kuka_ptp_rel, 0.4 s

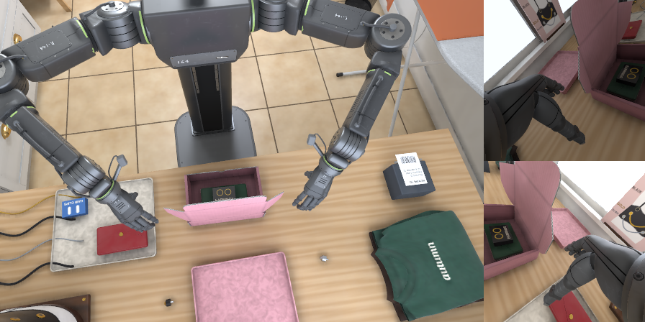R joints 107 63 -120 106 99 -36 12, 519 -225 188, -13 19 -97, 88 48 -3, 81, tips 12 -11 103, 17 90 104, 3 90 105, -11 90 102, -24 88 86. L joints 104 61 -117 101 105 -38 5, 535 225 189, -14 -18 -97, -86 51 3, 81, tips 13 11 103, 18 -89 104, 3 -90 105, -10 -90 102, -23 -88 86. Torso joints 731. Base. Camera 745 -7 1035, -36 8 -93, 16 99 2

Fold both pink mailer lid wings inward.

R: PTP_REL {A1 -5.05, A2 1.02, A3 5.22, A4 -2.68, A5 7.85, A6 -1.94, A7 -25.02}
L: PTP_REL {A1 -5.37, A2 0.31, A3 5.86, A4 -3.71, A5 7.50, A6 -3.83, A7 -24.33}
